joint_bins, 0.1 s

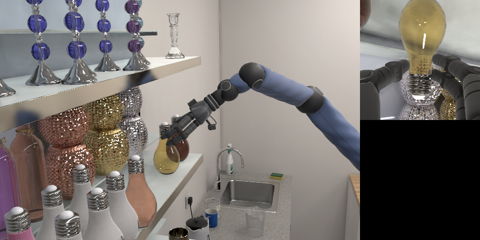R joints 137 12 -97 73 -64 6 47, 941 136 138, 75 32 -57, -39 92 -1, 36, tips 0 -30 176, 15 30 178, -15 28 178. Torso joints 812. Camera 514 1317 480, 30 -93 -22, -95 -30 -4

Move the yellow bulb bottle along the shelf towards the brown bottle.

128 128 128 129 128 127 128 36 128 128 128 128 128 128 128 128 128 128
